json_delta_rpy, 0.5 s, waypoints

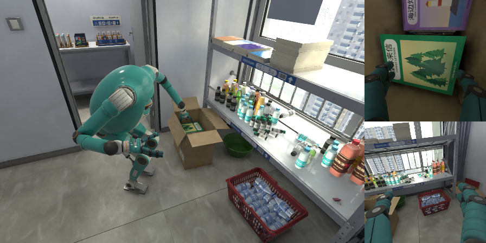R 331 -386 790, 91 41 -7, 40 -91 -8, 126, tips 0 -75 146, 12 74 147, -12 74 147. L 347 503 340, 22 13 -97, -86 -44 -26, 126, tips 0 72 145, 12 -71 147, -12 -71 146. Base. Camera 589 -1158 1459, -14 83 -54, 98 18 2

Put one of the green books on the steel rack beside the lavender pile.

{"left": {"position": {"x": -21.5, "y": -0.6, "z": -31.6}, "rotation": {"roll": -1.3, "pitch": 2.8, "yaw": 0.4}, "thumb": {"thumb_x": 0.0, "thumb_y": -0.7, "thumb_z": 0.9}, "index": {"index_x": 0.0, "index_y": 0.5, "index_z": -0.3}, "middle": {"middle_x": 0.0, "middle_y": -0.5, "middle_z": 0.8}}, "base": {"forward": 0.1, "left": -0.2, "turn_left": 0.0}}
